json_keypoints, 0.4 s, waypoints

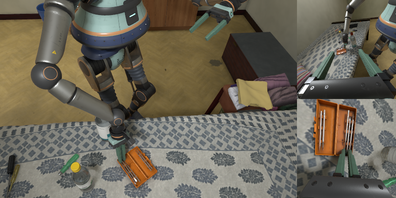R 415 -381 19, 25 -22 -94, -20 -97 17, 8. L 433 77 442, -20 -87 -45, -94 30 -18, 80. Camera 730 -609 896, -39 50 -77, 76 64 3
{"right": {"points": [384.3, -355.6, 131.7, 417.5, -367.8, 16.2, 411.9, -395.1, 20.9]}, "left": {"points": [456.8, 182.2, 495.6, 386.5, 92.4, 433.1, 480.2, 62.4, 451.0]}}

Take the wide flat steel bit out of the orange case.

{"right": {"points": [384.5, -356.0, 131.8, 416.6, -371.8, 16.9, 412.7, -391.1, 20.2]}, "left": {"points": [457.1, 182.1, 496.4, 386.8, 92.3, 433.9, 480.5, 62.3, 451.7]}}
